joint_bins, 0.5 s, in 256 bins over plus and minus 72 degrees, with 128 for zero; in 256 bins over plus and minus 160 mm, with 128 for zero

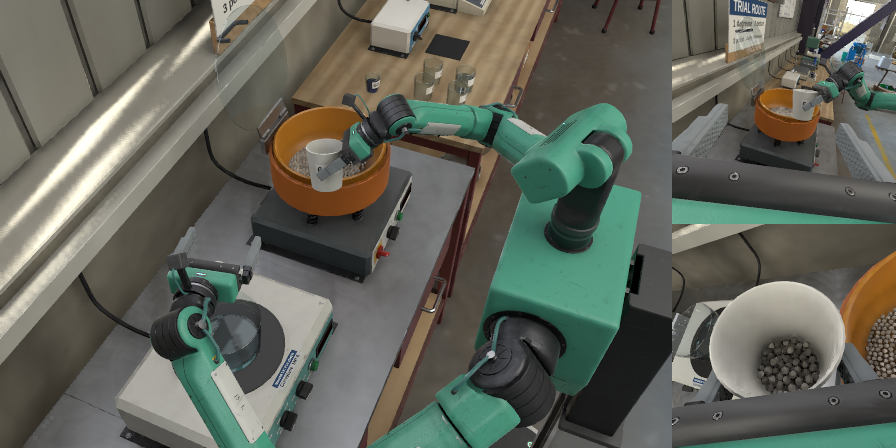R joints 48 52 -35 125 -121 70 44, 603 -198 384, 66 45 -60, 33 -89 -30, 83. L joints 52 46 -18 100 -59 66 -38, 609 215 558, 21 -97 -9, -98 -21 1, 110. Torso joints 783. Camera 123 825 1438, 27 -61 -74, -92 -40 -1

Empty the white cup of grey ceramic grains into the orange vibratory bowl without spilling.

128 130 132 112 133 124 125 185 128 128 128 128 128 128 128 255 128
